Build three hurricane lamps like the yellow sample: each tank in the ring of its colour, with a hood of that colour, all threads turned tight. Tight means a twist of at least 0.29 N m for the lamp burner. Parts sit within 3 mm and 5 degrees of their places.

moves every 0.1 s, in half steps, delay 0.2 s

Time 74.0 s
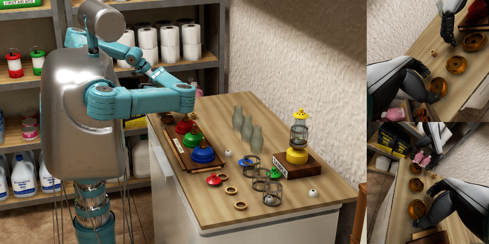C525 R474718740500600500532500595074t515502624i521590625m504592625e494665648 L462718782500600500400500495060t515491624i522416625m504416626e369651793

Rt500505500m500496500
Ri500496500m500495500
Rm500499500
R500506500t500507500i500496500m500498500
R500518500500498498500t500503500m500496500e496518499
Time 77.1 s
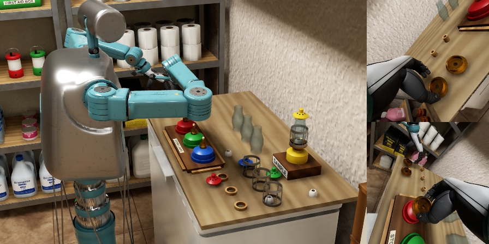C525 R491694700501600500526500597044t515515624i521574625m504574625e507655607 L462718782500600500400500495060t515491624i522416625m504416626e369652793

R545504397
R545502397498496500500
R545504397500496500500
R545504397500496500500e453496399
R542508404498496500500e451494410
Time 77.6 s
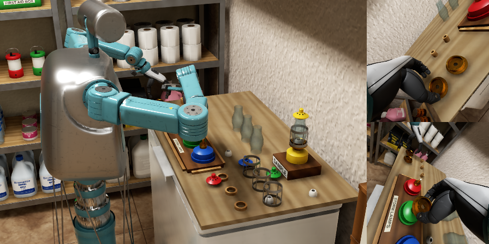C525 R502695676501600500522500598044t515515624i521574625m504574625e503657583 L462718782500600500400500495060t515491624i522416625m504416626e369651793

R538508415498496500500
R529510439
R517510462
R509510482
R504506491
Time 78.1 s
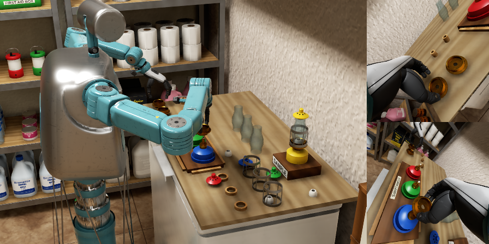C525 R512697654500600500519500598044t515515624i521574625m504574625e491657561 L462718782500600500400500495060t515491624i522416625m504416626e369651793

R502504498
hold
hold
hold
R496500499 L502512500t501497500i499501500m500501500
R494502499 L502524500t501492500i499504500m500503500
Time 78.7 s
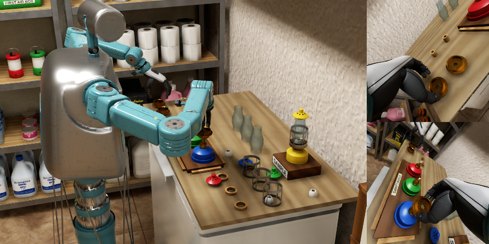C525 R512698653500600500519500598044t515515624i521574625m504574625e490657560 L462718782500600500400500495060t515491624i522416625m504416626e369651793

R496510499 L502528500t500497500i500501500m500501500
R500518500t499518497m501494499 L500524500t500494500i500504500m500503500
R500526500 L500518500t500497500i500504500m500505500
R500528500 L500512500t500501500i500505500
R500526500 L500508502i500505500m500506500
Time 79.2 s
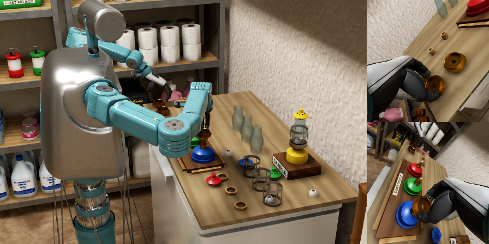C525 R511701653500600500519500598044t515515624i521574625m504574625e490659560 L462724782500600500400500495052t515486624i521419626m504419626e371651794

R500520500 L500506500i500505500m500506500
R500514500t502517497m500493498 Li500500499m500506500
R500508500 Li500499500m500506500
R500506500 Lt500496500i500503500m500502499
Lt501489499i500508499m501504498
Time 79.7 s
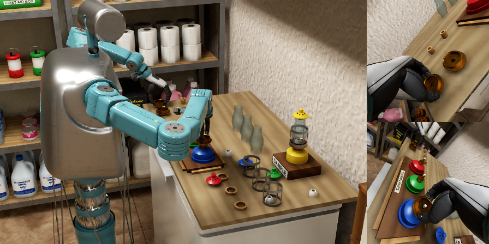C525 R511706653500600500519500598044t514515624i521574625m504574625e489661560 L463725782501600500400501495048t515487624i521424625m504425626e372652794

Lt501483498i500512498m501505498
L498502500t501483497i500511498m501507498
hold
Li499511498
hold
Rt501509499i500494499m500497499 L500486500
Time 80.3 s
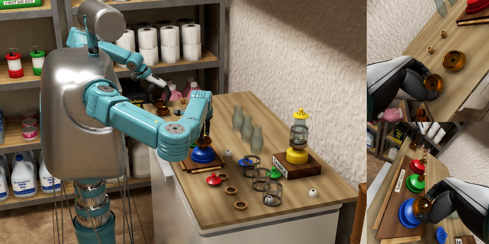C525 R511707653500600500519500598044t514515624i521574625m504574625e489661560 L463725782500600500400500495044t515484624i522425625m504426625e372652794

R500498500t499500500i500499500m500499500 L500460498
Rt500499500i500501500m500501500 L503428495
R500498500t500499500i500502500m500502500 L506404489
R500498500t500499500i500503500m500503500 L510394478500502500500
Rt500498500i500503500m500503500 L513394465
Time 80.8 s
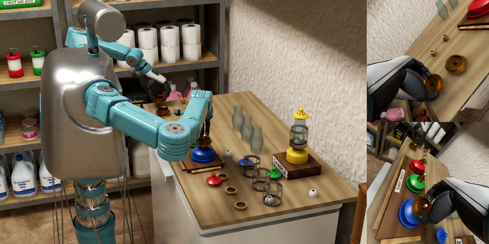C525 R511707653500600500519500598047t514513624i521575626m504575625e489661560 L463715781500600500400500495044t515484624i521426625m504426625e369650793

R500486498t500492500i500509500m500509500 L520404447500504500500
R501462496500504500500t501491500i500511500m500511500 L529418431500506500500
R504446487500512500500t501494500 L536438415500506500500
R507444474500526500500t501498500 L540460404500506500500
R507454462500534500500 L541478398500508500500
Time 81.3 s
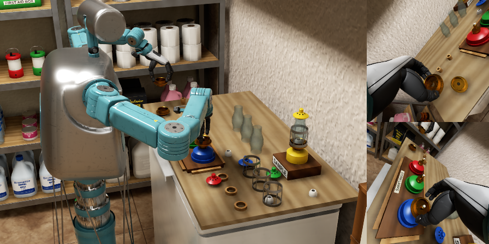C525 R512701652500600500521500598065t515505624i521586626m504585625e489658559 L468690768501600500400501498044t515484624i521426625m504426625e379650797

R508462458500538500500t500501500 L542490396498508500500
R508468460500538500500 L544496393498508500500e628490499
R511472461500538500500e475480474 L544498393500508500500e636484485
R511476461500538500500 L542498396500508500500
R508476460500538500500 L542500394500508500500
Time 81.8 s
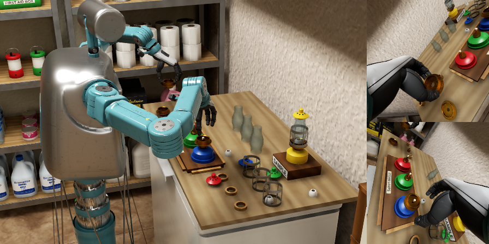C525 R513691644500600500548500588068t515505624i521588625m504588625e484654553 L478686744500600500400500504044t515484624i521426625m504426625e404649799

R508478460500538500500 L542500394500508500500
R508478460500536500500 L544498393500508498500e616488438
R508480460500536500500 L542498394498508498500e604488430
R508482460500538500500 L542500394498508498500e597490422
R509486464500536500500 L542506394500508500500t501484498m500506499
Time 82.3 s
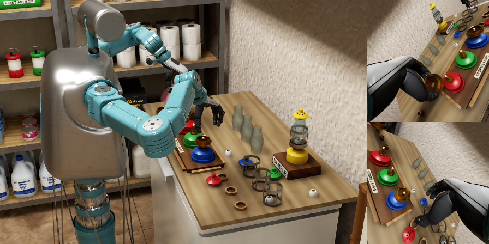C525 R516685633500600500575500567068t515505624i521588625m504588625e477651548 L490686716500600500401500511044t515484624i521426625m504426625e439646787

R509488465500534500500 L542512396500508500500
R507492472500526500500 L538528405500508498500
R502496481500518500500 L533544418498506498500
R500502490498510500500 L525548440498504498500
R501504496 L514542469e515518473
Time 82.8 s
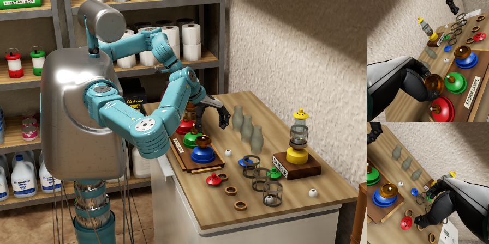C525 R518681623500600501592499539068t515505624i521588625m504588625e474650545 L501690687500600500402500519044t515485624i521426625m504426625e463647762

R502504500500502500500 L506530489500502498500
R500502500 L500518498
L498510500
hold
hold
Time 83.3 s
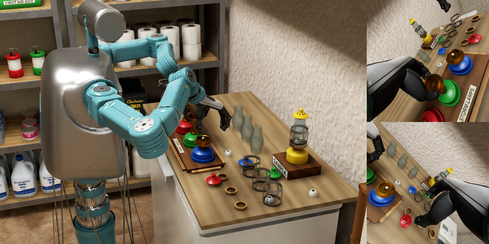C525 R518682622500600500593500536068t515505624i521588625m504588625e473650545 L504698681500600500402500520044t515485624i521426625m504426625e465651758

hold
L500508500
L500518500
L500526500
L500528500
L500526500
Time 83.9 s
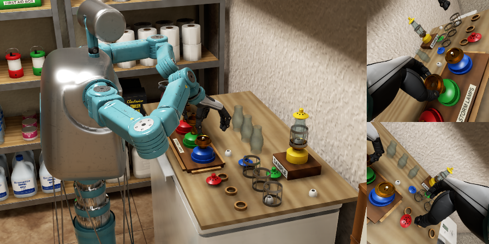C525 R518682622500600500593500536068t515505624i521588625m504588625e473650545 L504700681500600500402500520044t515485624i521426625m504426625e465652758

L500520500
L500512500
L500508500
L500506500
hold
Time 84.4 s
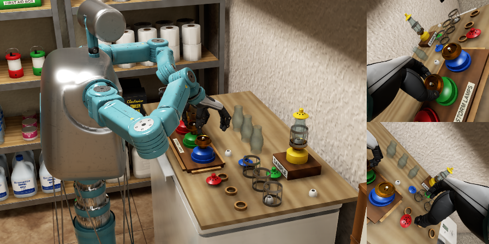C525 R518682622500600500593500536068t515505624i521588625m504588625e473650545 L504706681500600500402500520044t515485624i521426625m504426625e465655758

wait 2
Lt500492499i500506499m500503499
L500498500t499500500i500501500m500501500
Lt500501500i500499500m500499500
Lt500501500i500498500m500498500
Lt500501500i500497500m500497500
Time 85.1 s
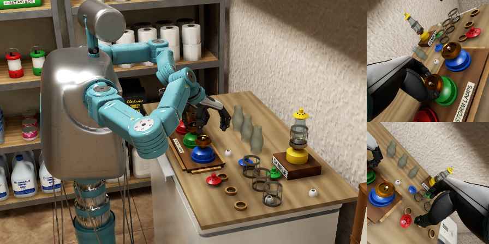C525 R518682622500600500593500536068t515505624i521588625m504588625e473650545 L504707681500600500402500520045t515486624i521426625m504426625e465656758

L500494500t500502500i500497500m500497500
L499472504t500508500i500491500m500491500
L494450511t500502500i500497500m500496500
L482444540500502502500t500503500i500495500m500495500
L469452571500504502500t500499500e457468570
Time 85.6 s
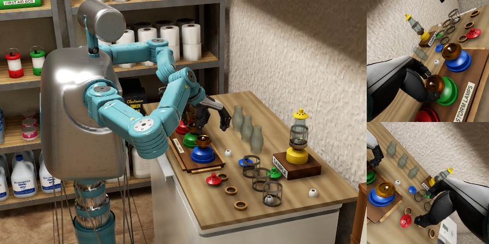C525 R518682622500600500593500536068t515505624i521588625m504588625e473650545 L504703681500600500402501520058t515491624i521418625m504419625e465653759

L460472594500506500500e436480588
L457492600500506500500e421496593
L455508601500506502500e410508589
L455516601500506502500e397510586
L455518603500508502500
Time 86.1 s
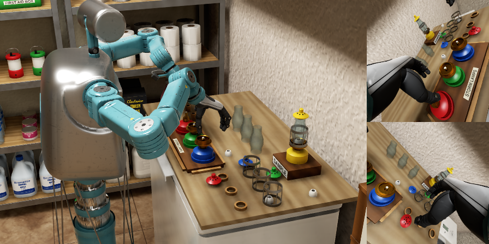C525 R518682622500600500593500536068t515505624i521588625m504588625e473649545 L495695702501600500403501524060t515491624i521416625m504416625e447650781

L455518603500508500500
L455518601500506500500
L455520601500506502500
L457522600500506502500
L457524600502506500500
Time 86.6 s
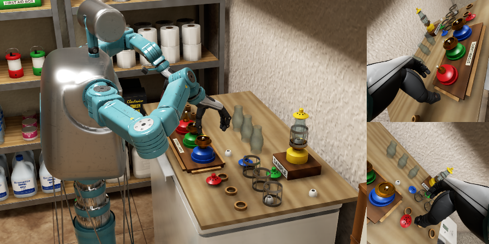C525 R518682622500600500593500536068t515505624i521588625m504588625e473649545 L484699726501600499405501530060t515491624i521416625m504416625e421652796

L458532598502506500500
L460540594500506502500
L465552580500504502500
L472560563
L483552538500502500500
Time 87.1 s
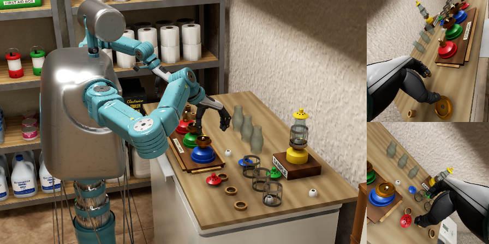C525 R518682622500600500593500536068t515505624i521588625m504588625e473649545 L472706751500600500406500535060t515491624i521416625m504416625e389653798

L493536518500502500500
L499522504
L500512500
hold
hold
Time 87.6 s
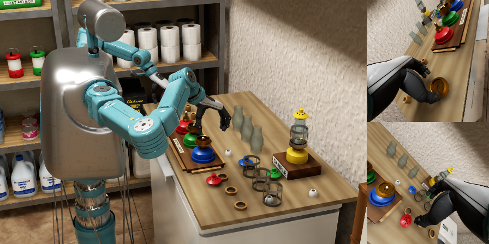C525 R518682622500600500593500536068t515505624i521588625m504588625e473649545 L468718760500600500407500537060t515491624i521416625m504416625e382653797

L500500500
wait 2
L500512498t500498500i500501500m500501500
L502524498t500492500i499505500m500503500
L502528498t500497500i500502500m500501500
L500524500t500493500i500505500m500503500
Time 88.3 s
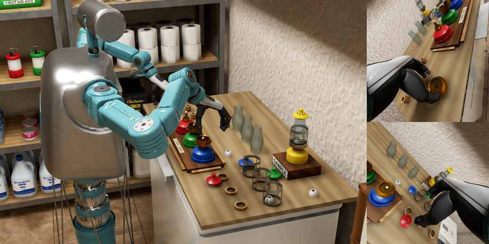C525 R518682622500600500593500536068t515505624i521588625m504588625e473649545 L468721760500600500407500537057t515489624i521417625m504417625e383653797

L498518500t500497500i500504500m500505500
L500512500t500501500i500505500
L502508500i500505500m500505500
L500504500i500499500m500505500
Li500499500m500505500
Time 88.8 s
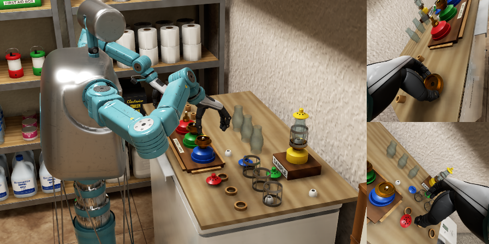C525 R518682622500600500593500536068t515505624i521588625m504588625e473649545 L469725760500600500407500537048t515486624i521423625m504423626e384654798

Lm500502500
Lt501493499i500506499m500502499
Lt501486499i500510499m500504499
L500502500t501482497i500512498m500506498
R498504511500494500500 L502488498
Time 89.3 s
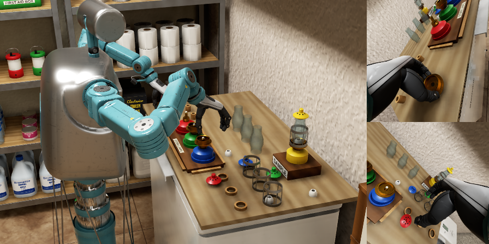C525 R518682622500600500593500536068t515505624i521588625m504588625e473649545 L468725760500600500407500537045t515485624i521425625m504425625e384654798

R494514530500486500500 L505460493t501482497i499512498m501508498
R490524551500478500500 L514434477500496500500t501483497
R487532568500470500500 L527422450500492500500
R485538576500464500500 L539426429500490500500
R485542580500464500500 L547434417500490500500e595498507
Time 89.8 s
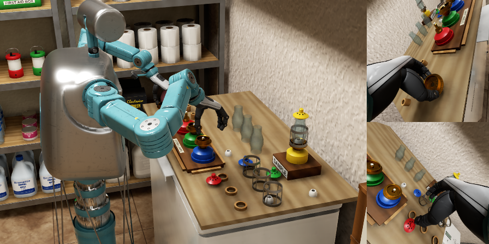C525 R516686632500600500587500550068t515505624i521588625m504588625e479651549 L471714755500600500406500534044t515484624i521425625m504426625e386653798

R485542578500466500500e545516544 L549444409500488500500e618492501
R485540570500468500500 L551452406500486500500
R488532553502474500500 L550460404500486500500
R493524536502482500500 L552462402500486498500
R496518519t500501500i500499500m500499500 L550470402500488498500
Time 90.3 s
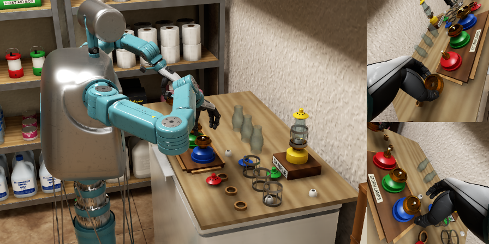C525 R513697650500600499569500573068t515505624i521588625m504588625e490656560 L484700732500600500403500524044t515484624i521425625m504426625e417652797

R498512509500496500500 L549480407500488500500e624484435
L540494423500490500500e596488440
R500502500 L527510450500494498500
L512516477
L505514493
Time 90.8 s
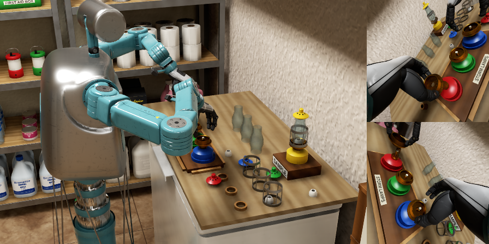C525 R512700653500600500565500576066t515506624i521587625m504587625e491657562 L495696711500600500401500514044t515484624i521425625m504426625e442649785

L500508498500500500500
hold
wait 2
L500500500
L500502500
L500510500498500500500
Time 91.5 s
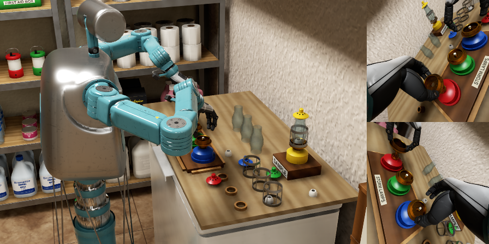C525 R512700653500600500565500576066t515506624i521587625m504587625e491657562 L496698710500600500401500514044t515484624i521425625m504426625e446651782

L498518502496498501500
L498526502
L500528500498500500500
L500526500
L500518500
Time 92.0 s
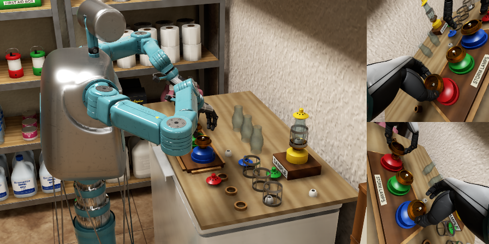C525 R512700653500600500565500576066t515506624i521587625m504587625e491657562 L495703710500600498401500513044t515484624i521425625m504426625e445655783

L500514500
L500508500
L500506500
hold
hold
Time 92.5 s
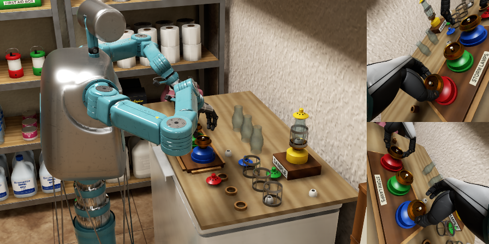C525 R512700653500600500565500576066t515506624i521587625m504587625e491657562 L496707710500600498401500513044t515484624i521425625m504426625e445657783

Lt501482497m500506499
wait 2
R500500500500460500500t500501500 Lt502473494i499517496m500509498
R498500498500420500500t500508500i500495500m500497500 Lt503467491i499521495m501512497
R499500496500404500500t500503500i500497500 Lt503466491i499522495
R502500498500402500500t500509500i500494500m500496500 Li499522494m501513496
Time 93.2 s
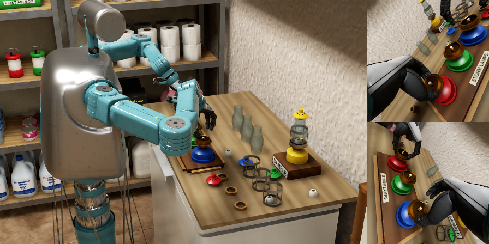C525 R512700653500600499542501591064t515508624i521586625m504587625e490657560 L495707710500600498401500513043t515484624i521426625m504426625e445657783

R502500500502398500500t500499500i500500499m500499500
R500498500502394502500t500498500i500501500 Lt502470492i499519495m500511497
R500500498500392500500i500502500 Lt502475495i499515497m500508498
R500500498500390500500e547504580
R500500498498390500500
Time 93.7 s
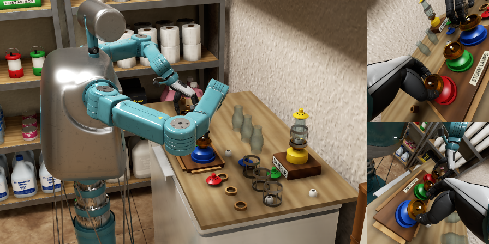C525 R512700652500600500453500588059t515510624i521584625m504584625e496660569 L495707710500600498401500513043t515484624i522426625m503426625e445657783

R500500498498392498500t500501500i500499500m500499500
R500508500498418498500t500503500i500498500
R500520500498460498500t500508500i500495500m500498500
R500528498t500501500i500499500m500499500
R500528498t500499500i500499500
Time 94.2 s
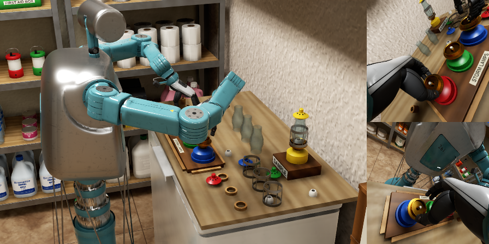C525 R512701652500600500405500533057t515511624i521583625m504583625e503661586 L496707710500600498401500513043t515484625i522426626m503426625e445657783

R500524500500500500500t500503500i500495500m500495500
R500516500i500495500e500500498
R500510500i500495500m500495500
Rt500499500i500495500m500495500
R500508500i500499500m500495500 L500504500502500500500
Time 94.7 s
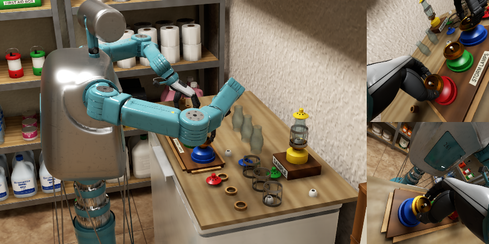C525 R512707652500600500405500531048t515515625i521577625m504578625e503663587 L496707710500600498401500513043t515484625i521426626m503426625e445657783

R500516500i500501500m500495500 L500512498504500499500
R502516500500526500500t501508499i500496499m500498499 L500514498504518499500e493496507
R504516499498566500500t501521497i500487498m500495499 L500514500502548502500t502472493i499518495m501510497
R504514499498596498500t502533492i499480495m500491498 L498516500501568504500t502469492i499520495m501511497
R502514500498604498500t503534491i499480495m500490498 L498516500501574504500t502465490i499522494m501512497
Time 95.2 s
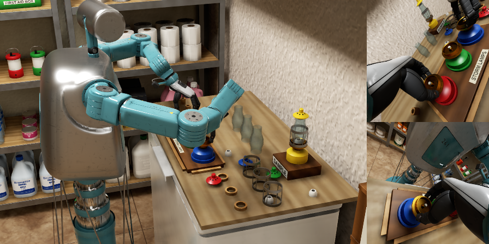C525 R511707653500600501413499550046t515514624i521575625m504575624e501664582 L495707710501600500404501528043t515484624i521426625m503426625e443656784

R502514500498606500500t504534491i499478495m500490498e457492419 L498516500501576504500
R502514500498606500500e457486427 L498516502501576504500
R502514500500602500500e462486440 L498516502500572502500
R502514500500598500500 L498514502500570502500
R500514500498584502500 L500514502500560502500
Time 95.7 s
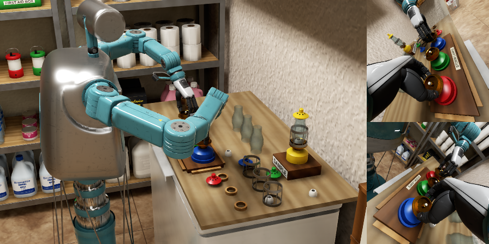C525 R512707653501600500480500598044t514516624i521575625m504573624e493662566 L495707709501600500437501577043t514484624i521426625m503426625e439653787

R500514502498560502500 L500514502500544502500
R500514502498542500500e496514499 L500514502500530502500
R500514500498534500500e496522501 L500514500502524502500
R500514500498532502500 L500514502502524502500
R500514502498532502500 L500514502500524502500
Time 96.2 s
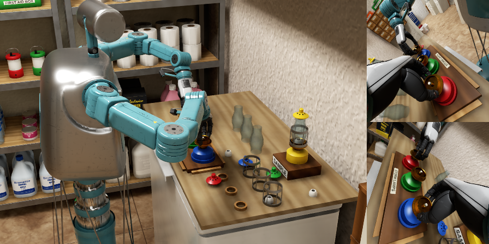C525 R512707653501600501540499591044t514515624i521575625m504573624e488662559 L495707710501600499475501597043t514484624i521427625m503426625e442655785

R500514502498534502500 L500514502500524502500
R500514502498554502500 L500514502502540502500
R502514500498582502500 L500514502502560502500
R502514502498600502500e540526566 L500514502502572502500e545510460
R502514502498604502500t506534491i499478494e549520584 L500514502502574502500e546506456
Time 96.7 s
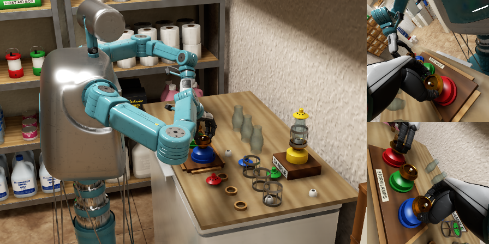C525 R512708653501600501570499572044t513516624i521575625m504573624e489664561 L495707710501600499501501600043t514484624i521426625m503426625e445657783

R502514502498584502500e540516578 L500514502502560502500e537504462
R502514502498556502500t504534491i499479494e526516558 L500514502502540502500
R502514502498540502500e517514544 L500514502502530500500
R502514502498536502500e514506538 L500514502502526500500
R502514502498536502500e515494536 L500514502502526502500
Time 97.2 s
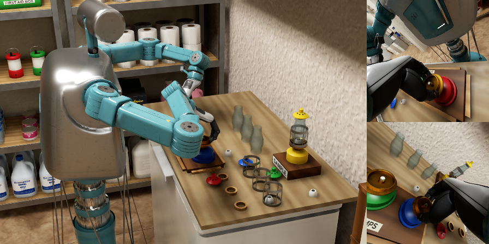C525 R512708653501600500600499509044t513515624i521575625m503573624e499668577 L495707710500600499549500587043t514484624i521427625m503427625e455658774

R502514500500538502500e515486536 L500514502502526502500
R502514500501558504500e523464555 L500514502502542500500
R502514500501582504500e531424571 L501514504502558500500
R504514499498566502500t507534491e522432561 L503514504500548502500t504465490
R502512500498532500500e508472531 L502514502
